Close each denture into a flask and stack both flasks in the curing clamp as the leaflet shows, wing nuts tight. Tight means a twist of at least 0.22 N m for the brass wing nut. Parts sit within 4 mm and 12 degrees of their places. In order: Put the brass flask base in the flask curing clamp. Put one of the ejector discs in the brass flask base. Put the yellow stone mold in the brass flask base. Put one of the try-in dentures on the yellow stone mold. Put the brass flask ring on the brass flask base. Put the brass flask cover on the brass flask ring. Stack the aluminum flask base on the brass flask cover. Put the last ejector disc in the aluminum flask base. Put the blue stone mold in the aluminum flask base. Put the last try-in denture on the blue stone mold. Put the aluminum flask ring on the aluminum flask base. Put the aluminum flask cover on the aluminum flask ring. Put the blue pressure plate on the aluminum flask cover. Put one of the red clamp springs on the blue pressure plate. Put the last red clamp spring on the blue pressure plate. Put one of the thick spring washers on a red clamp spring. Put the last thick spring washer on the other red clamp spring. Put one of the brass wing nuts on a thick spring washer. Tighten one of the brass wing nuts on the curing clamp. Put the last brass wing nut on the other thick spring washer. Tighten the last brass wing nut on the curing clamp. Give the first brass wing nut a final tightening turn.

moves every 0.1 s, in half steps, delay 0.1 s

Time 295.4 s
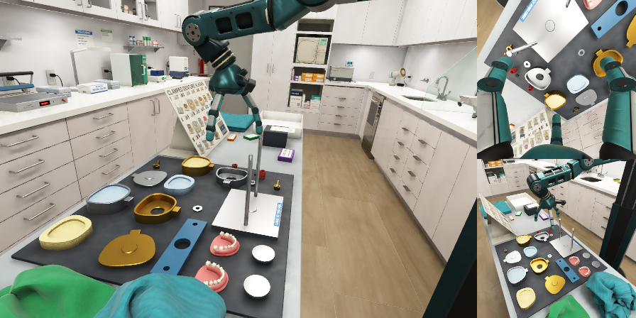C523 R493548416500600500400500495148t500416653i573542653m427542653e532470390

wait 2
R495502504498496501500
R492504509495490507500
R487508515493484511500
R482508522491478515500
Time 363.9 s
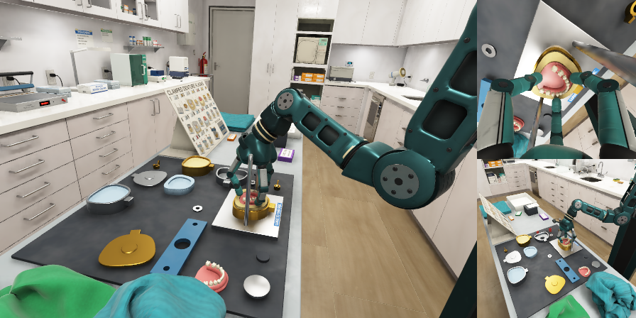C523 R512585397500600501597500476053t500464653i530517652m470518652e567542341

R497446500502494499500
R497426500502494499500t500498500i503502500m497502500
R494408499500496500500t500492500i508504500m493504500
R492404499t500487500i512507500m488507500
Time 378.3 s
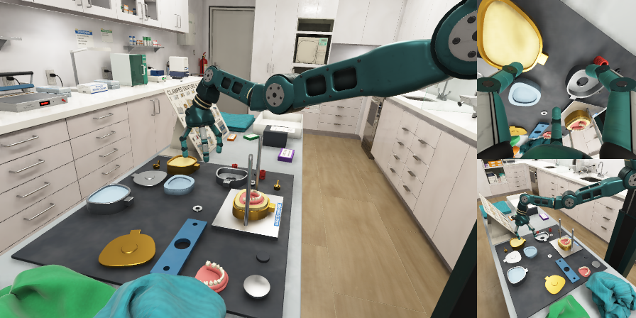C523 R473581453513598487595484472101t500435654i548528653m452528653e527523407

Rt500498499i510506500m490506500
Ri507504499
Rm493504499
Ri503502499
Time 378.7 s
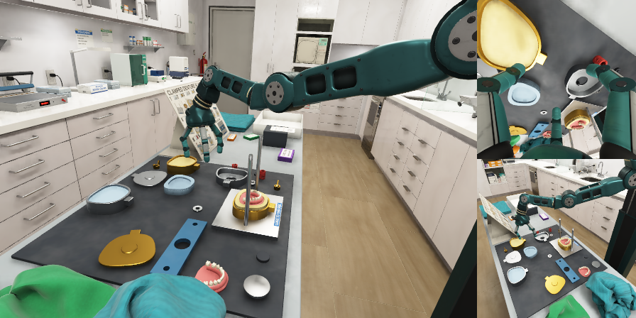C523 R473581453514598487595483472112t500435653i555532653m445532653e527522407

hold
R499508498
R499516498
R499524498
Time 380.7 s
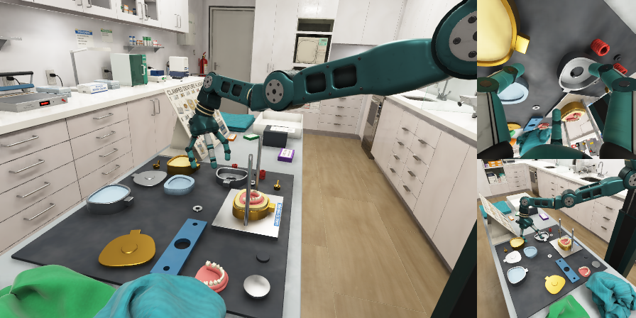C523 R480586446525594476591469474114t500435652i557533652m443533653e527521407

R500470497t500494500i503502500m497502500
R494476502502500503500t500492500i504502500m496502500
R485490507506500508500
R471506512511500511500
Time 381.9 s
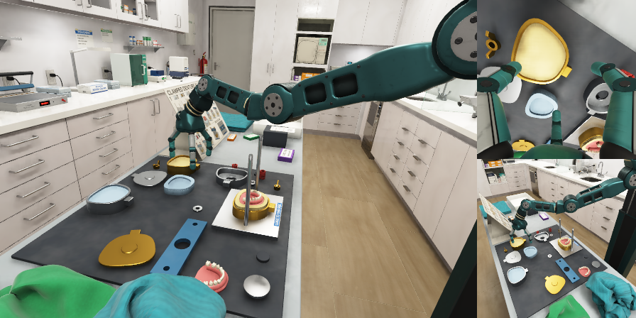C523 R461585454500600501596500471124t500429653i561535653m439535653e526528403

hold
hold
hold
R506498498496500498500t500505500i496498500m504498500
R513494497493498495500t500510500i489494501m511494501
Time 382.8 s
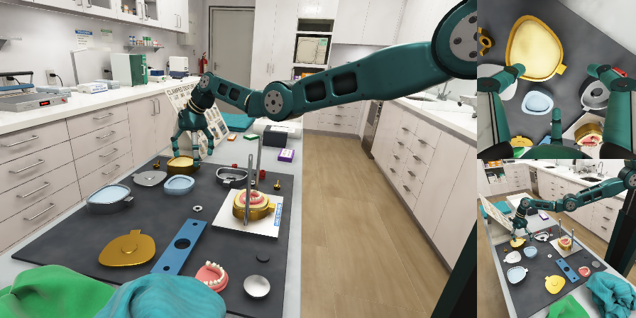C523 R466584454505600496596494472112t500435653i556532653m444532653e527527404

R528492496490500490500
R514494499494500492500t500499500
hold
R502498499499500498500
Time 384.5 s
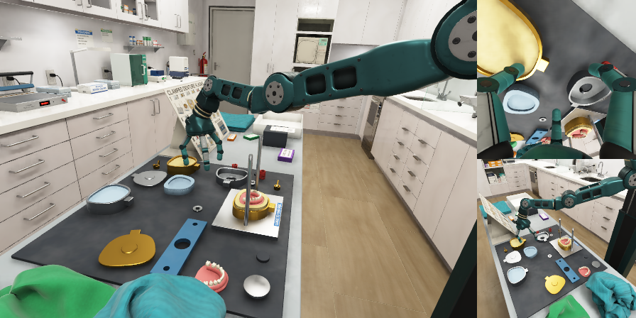C523 R473588452514598487595484474115t500434652i557533652m443533652e527522407

R513498487492500493500
R516498485491500492500
R519496482491500489500
R520496480491500489500t500503500
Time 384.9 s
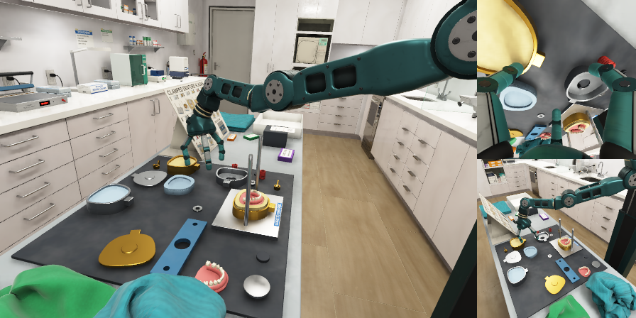C523 R475587450517597483594479475117t500431652i557533652m443533652e527521408

R520498477490500490500t500507501
R523500477489498489500t500509501
R521502478490498487500t500510502
R520502480491498489500t500512502
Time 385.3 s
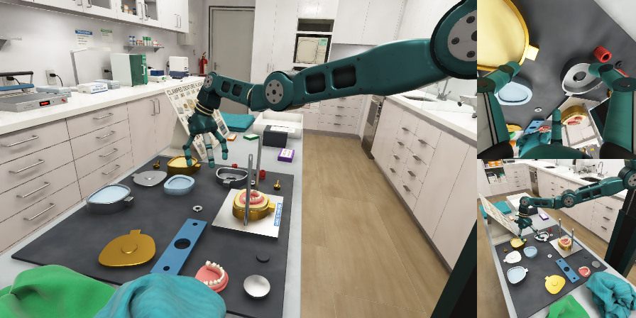C523 R478585448522595478593473475119t500428651i557533652m443533652e527521408

R515492483t500512502
R511482489t500510502i503502500m497502500
R501484494500498497500t500506502i504502500m496502500
R484486505507500505500t500494500
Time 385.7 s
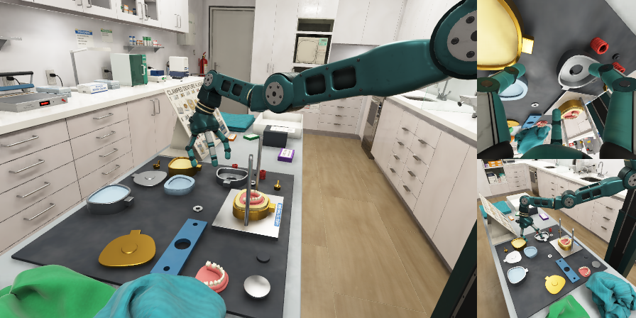C523 R480583445525593475592469477113t500437653i558533652m443533652e527522407

R470502511511500511500t500492499
R458512518515500516500
R449514522520500520500
R446512525523500523500
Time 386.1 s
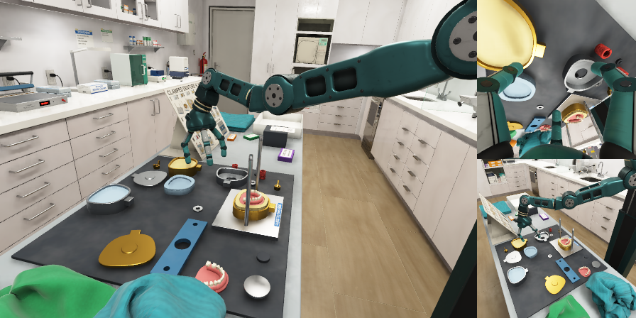C523 R475583448518597482594477475122t500431653i561535652m440535652e526523406

R449508522523500523500t500499500
R454504519520500522500
R466502514515500516500
R477502510510500510500
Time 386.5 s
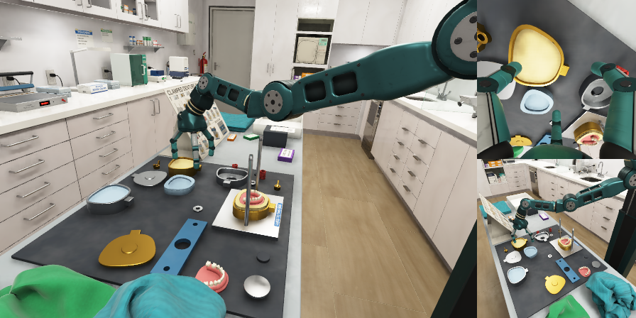C523 R463585453503600497596496473123t500430652i561535652m439535652e526527403

R487500505505500506500
hold
hold
hold
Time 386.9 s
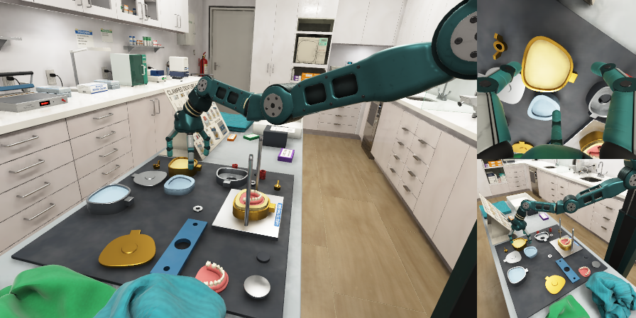C523 R460585454498600502596502473124t500429652i561535652m439535652e526528403

R500500500501496502500
R497500500504492502500t500498500i502501500m498501500
R493500501505488503500t500495500i505503500m495503500
R490500497505484503500
R490500497505482503500
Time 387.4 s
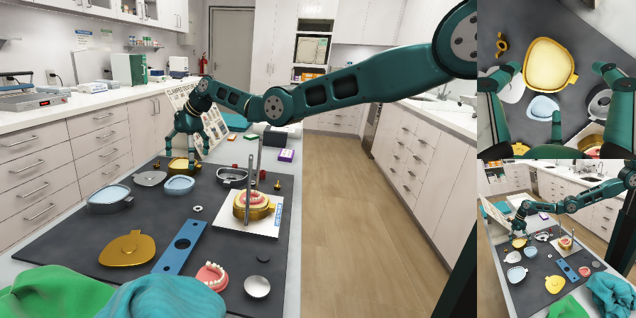C523 R459585454496600504597504478128t500427652i562536652m438536652e526529402

R490500497505484503500
R493500498502488503500
R496500498502492503500
R498500501
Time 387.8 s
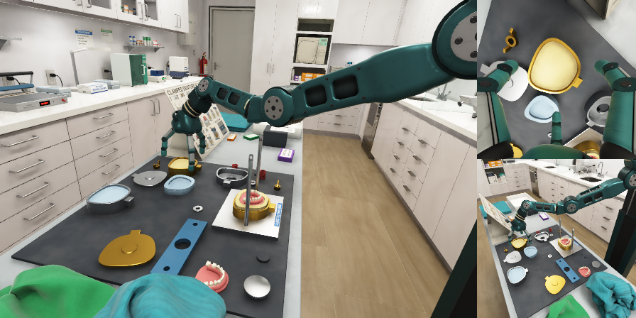C523 R457585454493600507599507489134t500424652i565538652m435538652e526529402

hold
hold
hold
R501510502t500501500i499499500m501499500
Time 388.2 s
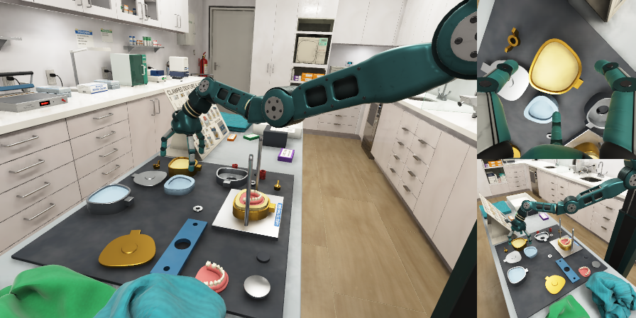C523 R457585454492599507599508490134t500424652i565538652m435538652e526530402

R503520500
R503530500t500501500
R501534502
R500532503
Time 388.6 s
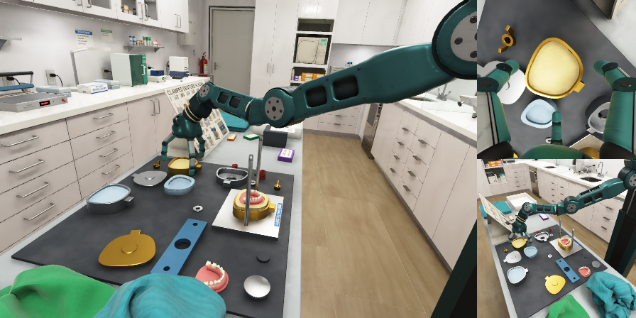C523 R457590454493599507599508490132t500425652i564537652m436537652e527530402

R500528500
R502532499
R502534499t500503500i498499500m504498501
Rt500504501i495497501m507496502
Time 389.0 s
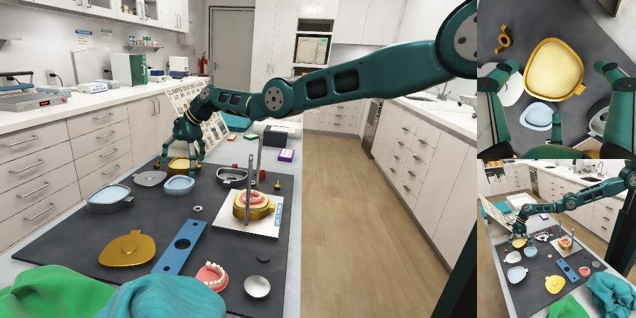C523 R457591454492600505599508490132t500425652i564537652m435537651e525525404

Rt500510502i486492502m515491503
Rt500516502i478487502m523486503
Rt500499499i500500499m504498502
Rt500495499i504502499m505497502
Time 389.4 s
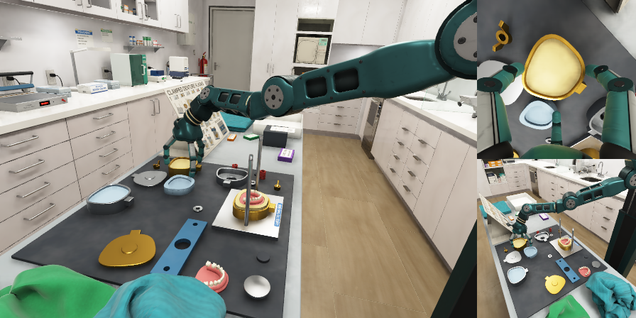C523 R458591453493600504599508490114t500434654i550529654m438536651e525524404

Ri504502499m504498502
R497530505t500505501i494496500m513492503
Rt500509501i489494500m516491503
Rt500510500i489493499m518490502
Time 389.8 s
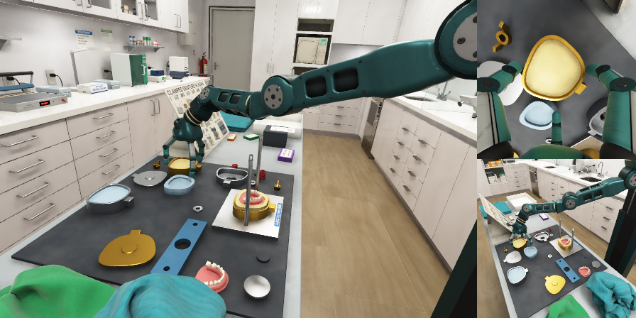C523 R458592454493600504599508490117t500432653i552530653m438536651e525524405

Rt500509500i488493499m519489502
Rt500509500i487493499m520488502
Rt500511500i486492499m522487502
Rt500513500i484491498m523486501
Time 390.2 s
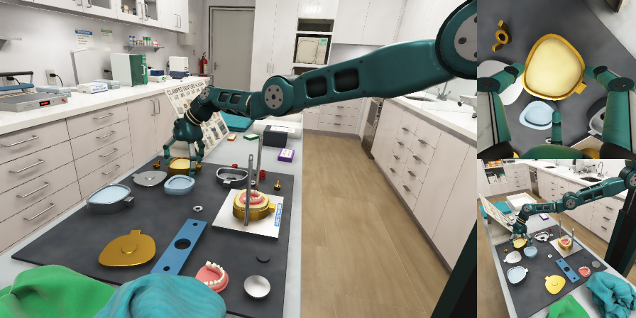C523 R458592453493600504599508490111t500434653i549529653m440535651e525524405

Rt500514500i483490498m523487501
Rm515491500
Rt500517501m507496500
Ri484490499m505497500
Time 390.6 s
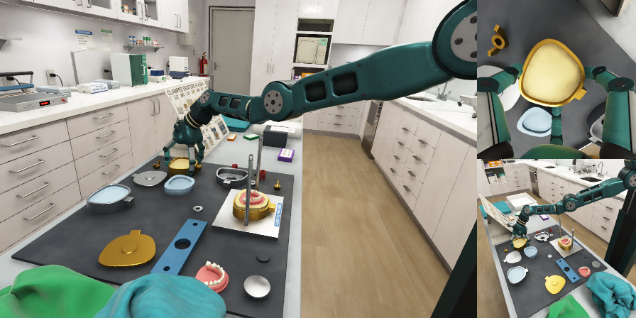C523 R458594455492599507599508490092t500434652i547527652m463522652e526527404

Rt500517500i482489498
Rt500519500i481489498m504498499
Rt500519500i480488497m505497499
Rt500520500i478487497m506496499
Rt500521500i477486497m507495499
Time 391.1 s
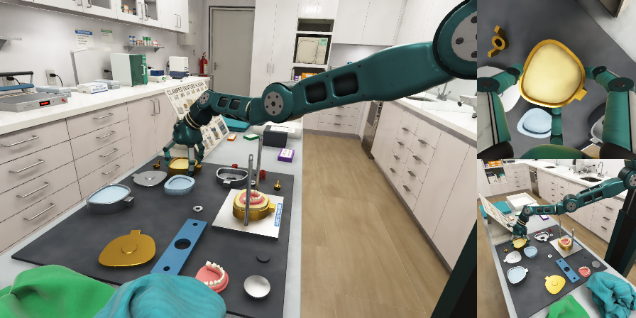C523 R457594455492599508599509489090t500435652i548527652m465520652e526527403

Rt500522499i476485496m508495498
R499510496t500523500i475484496m509494498
Rt500524499i474483495m510493497
Rt500525499i472483494m511493497
Rt500526499i471482494m512492497
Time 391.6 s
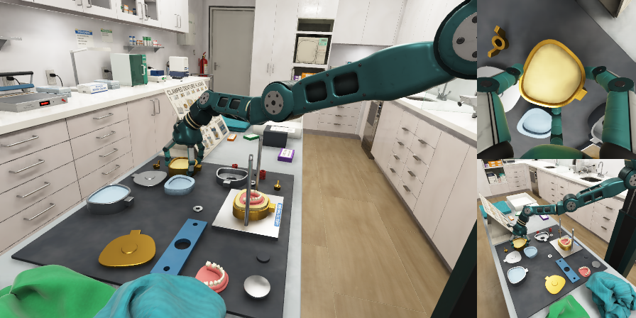C523 R457594455492599508599509489089t500435652i547527652m465520652e526527403

Ri470481493m513491496
Rt500528499i469480493m514491496
R499506496t500514500i484490498m507495498
R499502496t500500499i500500501m500500501
R499500496t500499500i501500500m499501500
Rt500499500i501501500m498501500
R500494497t500499501i501501500m498501500
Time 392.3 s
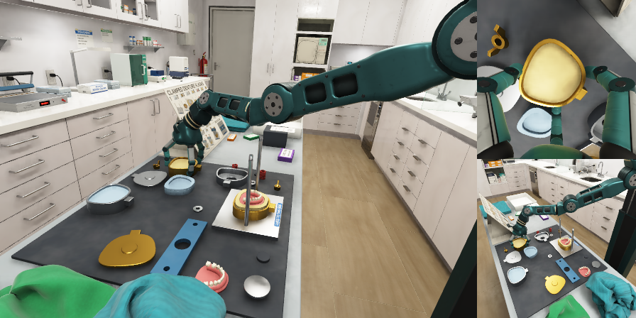C523 R457594455493599508599508490093t500433652i550529652m464521652e526528403

R500482497t500498500i501501500m497502500
R500470500t500494500i506503500m489507500
R500460500t500490500i512507500m479512500
R500460500t500490500i514508499m476514500
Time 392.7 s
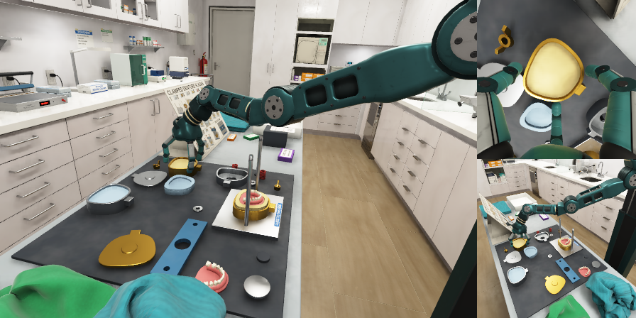C523 R457590454492599508599508490104t500429652i554531652m458524652e526529403

R502470499t500496500i508505500
R502482499t500501500i502501500m491505500
Rt500504500
Rt500504500
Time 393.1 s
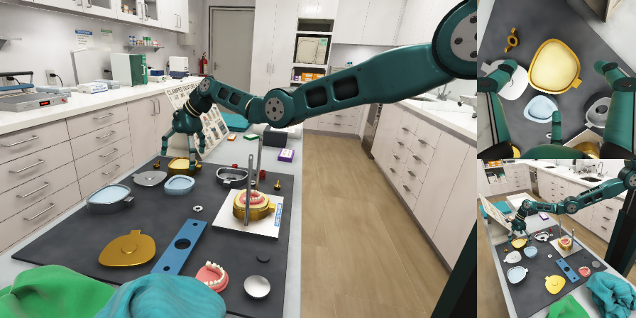C523 R457584454492599507599508490132t500424652i564537652m437536652e527530402

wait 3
R500502500
R498506501
hold
hold
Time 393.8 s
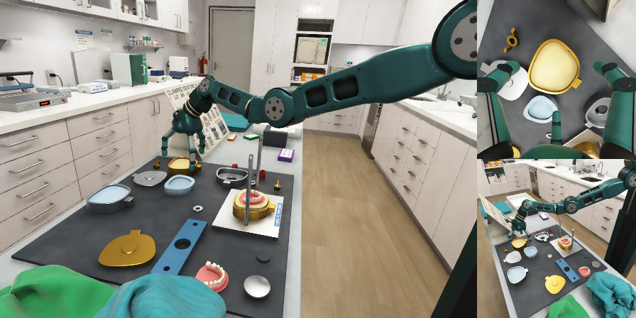C523 R457585454493599507599508490129t500427652i563537652m437536653e527530402

hold
R502510499t500499500i501501500m499501500
R502520499
R502530499500498500500
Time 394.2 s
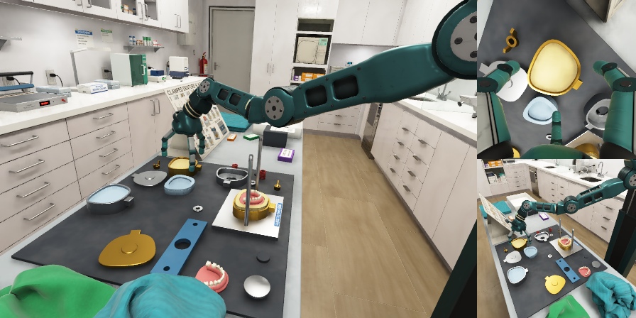C523 R457586454493599507599508490130t500426652i564537652m436537653e527530402

R500534500
R498534501
R498528501
R500532497m502499501
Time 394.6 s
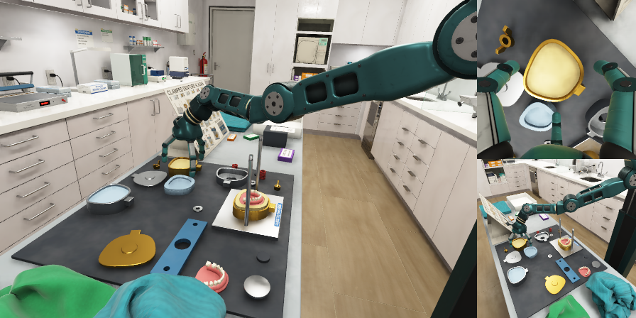C523 R457591455492599507599509491133t500426652i564537652m434538652e526527403

R500534497t500503500i498499500m504498501
Rt500506501i494497501m507496502
Rt500512502i486492502m515491503
Rt500517502i478487502m524486503
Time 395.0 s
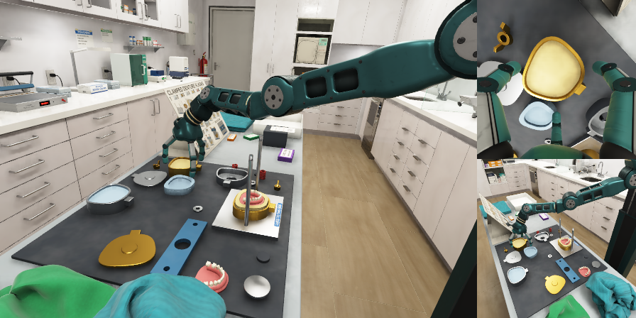C523 R458591454492600504599508491126t500430653i561535653m436537651e525524405

Rt500498499i501500499m504498501
Rt500495500i504502499m506497502
Rt500493499i505503498m505497501
R497530505t500505501i493496500m513493503
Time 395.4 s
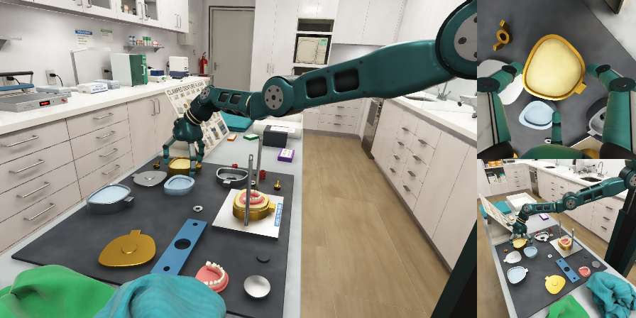C523 R458591454492600504599508491120t500430653i555532653m438536651e525524404

Rt500509500i491495500m515491502
Rt500504499i502501499m506497502
Rt500499499i503502499m507496502
Rt500504500i494497500m511494503
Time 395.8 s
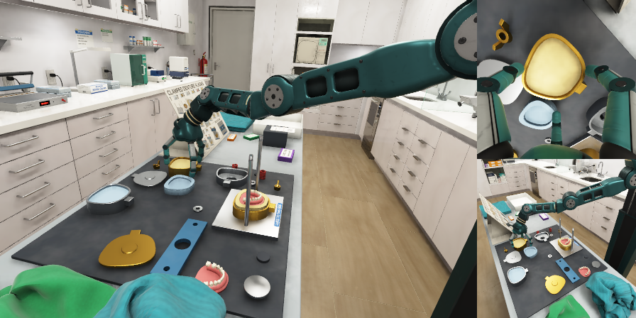C523 R458592453493600504599508491116t500433652i553530653m438536650e525524405

Rt500506501i490494500m513493503
Rt500507501m514492503
Rt500507501i491495500m515491503
Rt500508500i490494500m516491503
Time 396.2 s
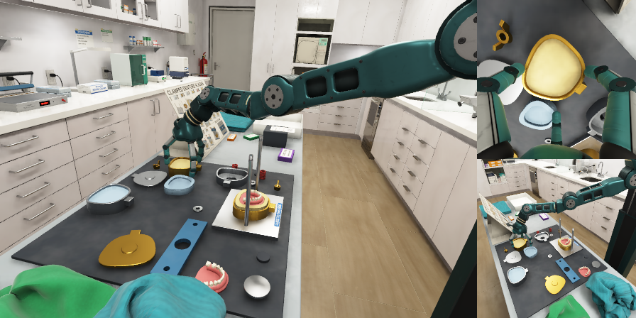C523 R458592453492600504599508491113t500434653i551529653m439535650e525524405

hold
Rt500508500
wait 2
R497530505
hold
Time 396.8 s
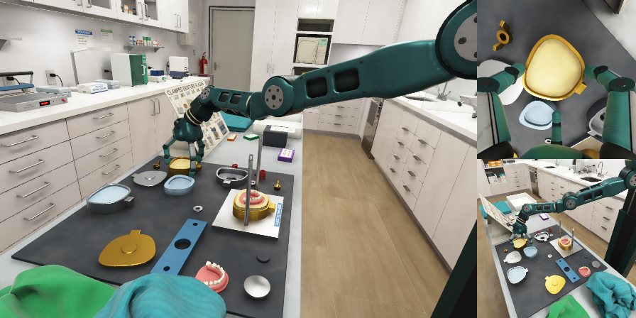C523 R458592454492600504599508491112t500435652i550529653m439535650e525524405

hold
Rt500506501i492496500m514492503
hold
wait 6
R497516505t500503500i496498500m506496502
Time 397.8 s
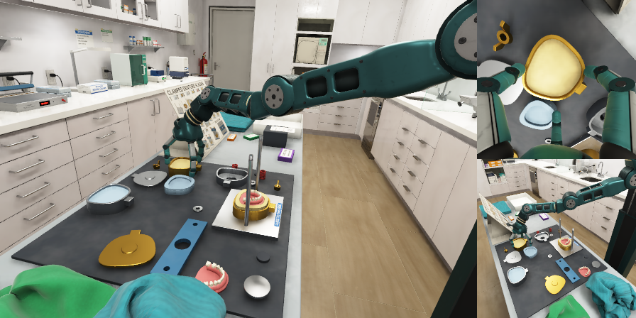C523 R458592454492600504599508491112t500435653i550529653m440535651e525524405

R497504505t500499500i499500500m499500500
R497502505i501501500
R498500504t500498500i502501500m497502499
R498490501t500497500i502501500m497502500
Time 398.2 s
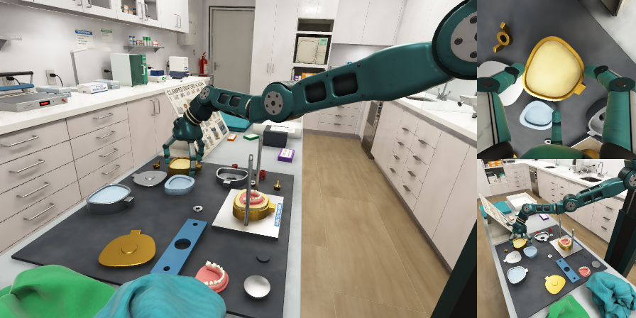C523 R458591454493600505599508491113t500434653i551529653m439535651e526528403

R500478500t500497500i503501500m497502500
R499466498t500492500i511506500m494503501
R500460500t500488500i515509500m492504501
R498464501t500491500m496502502
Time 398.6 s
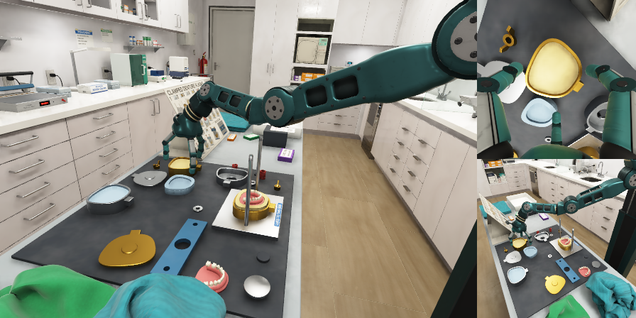C523 R457587454492599507599508491122t500430653i555532653m435537651e527530403

R500474500
R500488500m502499501
hold
hold
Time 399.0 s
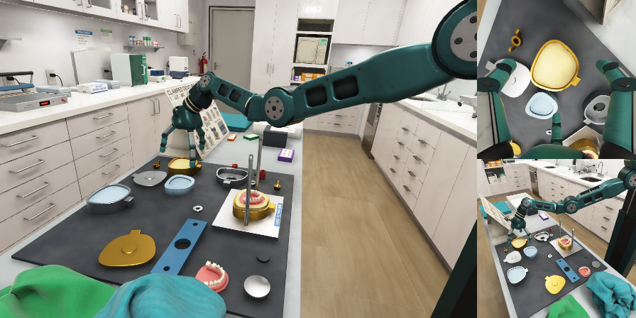C523 R457582454492599507599508491141t500421653i567539653m431540652e527530403

hold
hold
R501504494499498498500t500506500i496498500m505497500
R504508489498494497500t500511500i491495500m510494500
R505512483496490495500t500504501i495497502m506497502
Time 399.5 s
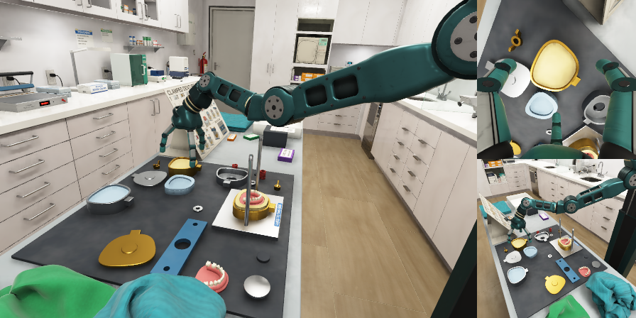C523 R457582454493599507599508492138t500422653i567538653m433539653e526529403

R506516482495486494500t500515502i480489503m520489503
R506514485496488495500t500499499i499499499m502499499
R504510489498492497500
Rt500496498i506503497
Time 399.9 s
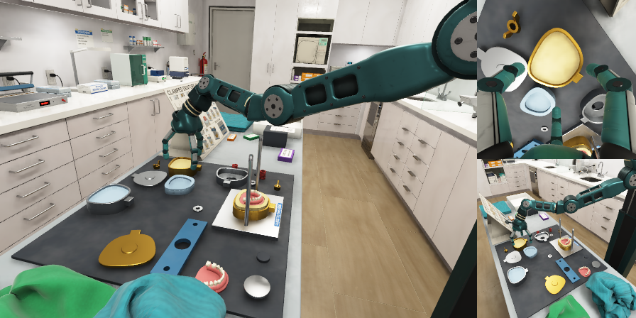C523 R459584451496600504600504500106t500435654i552530655m448530655e526529403

Rt500506500i493496500m507496500
Rt500520501i475486500m524486500
Rt500501500i502501500m498501500
hold
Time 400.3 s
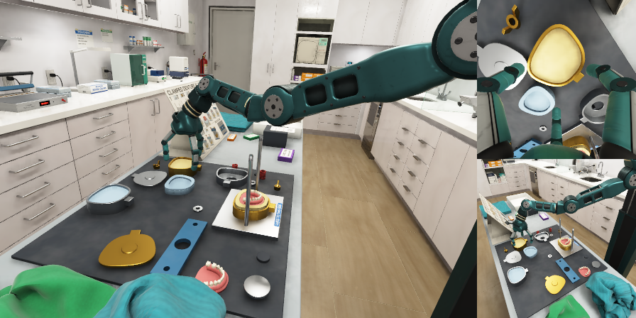C523 R459585450496600503600504501101t500438653i550529653m451529653e526529403

hold
hold
R498500504501504502500t500497500i503502500m497502500
R497500510502506503500t500494500i505503500m495503500
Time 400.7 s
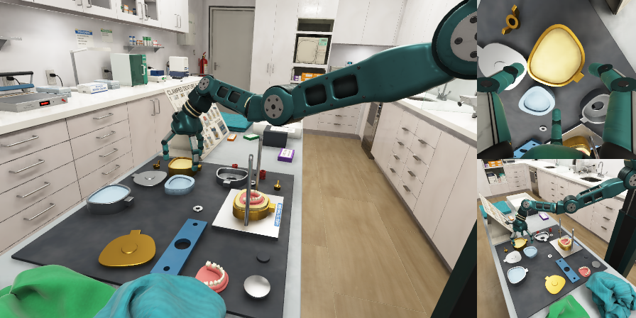C523 R459585450496600503600504501117t500433653i558533653m442533653e526529403

R495500514504510505500m495503500
R494500518504512505500
R494500515504510505500
R496500511502508503500
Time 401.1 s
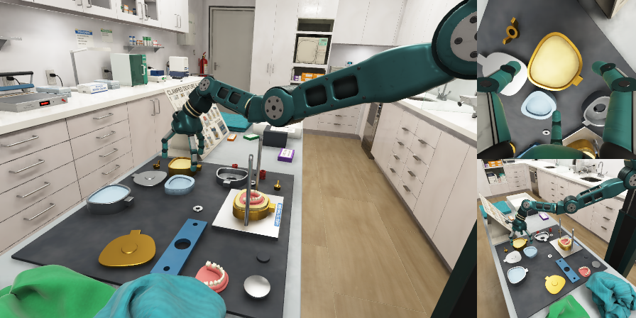C523 R458585453494600506600506495127t500428653i562536653m437536653e526529403

hold
R500500503
hold
hold
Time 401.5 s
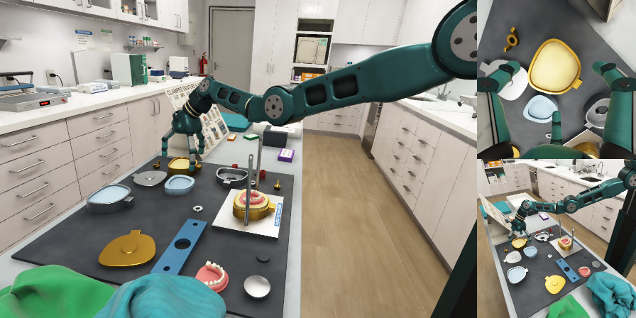C523 R457585454493600507599508491128t500427653i562536653m437536653e526529403

hold
R500510500t500499500i501501500
R502520499
R502530499
R500534500
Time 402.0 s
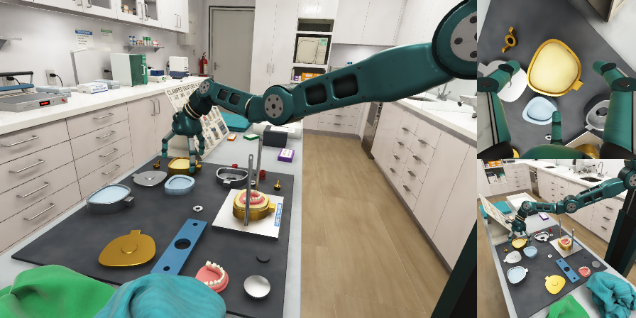C523 R457587454493600507599508491129t500426653i563536653m437536653e526529403

R500532500
R500528500
R502532499
R500534500t500503500i499499500m503498501
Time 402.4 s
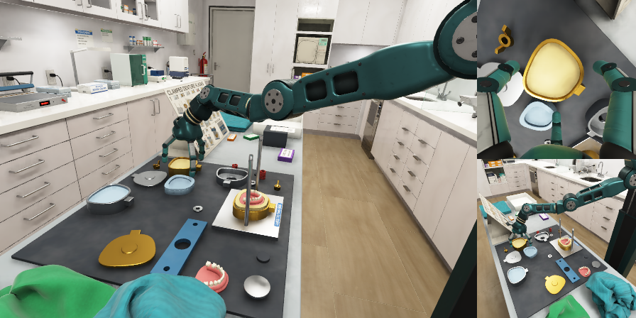C523 R457591455492600506599508491131t500426653i563537653m436537652e525525404

R498532501504500499500t500504501i497498501m506497502
Rt500510501i489493502m514492503
R498530501t500521501i474485501m529483502
Rt500533498i459476495m545474496
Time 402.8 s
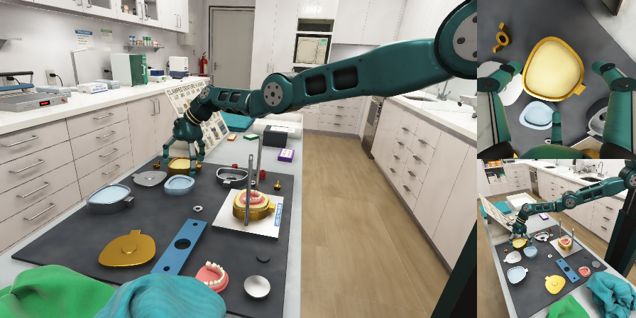C523 R458591454493600504599508491124t500431653i560535654m437536651e525523405

Rt500531498i465480494m544474496
Rt500524498i475486495m528484496
Rt500515499i486492498m500500501
Rt500504500i494496499m497502501
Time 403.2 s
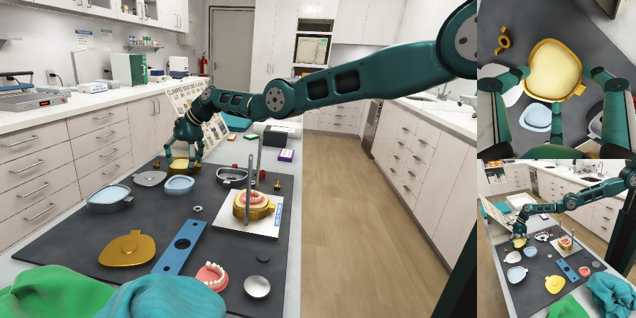C523 R458592455490599507599511490082t500444653i547527654m467519652e526526404

Rt500501500i498499500m499500500
Rt500499501i500500501m502499499
Rt500497501m502499499
Rt500496502i500500501m501500500
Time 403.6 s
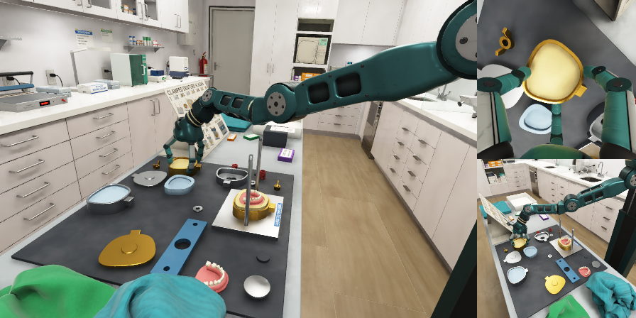C523 R457592455489599508599512491085t500445652i549528654m465520652e527528404

Rt500495502i500500501m499500500
Rt500493502i501501500m499501500
Rt500492501
Rt500492501
hold
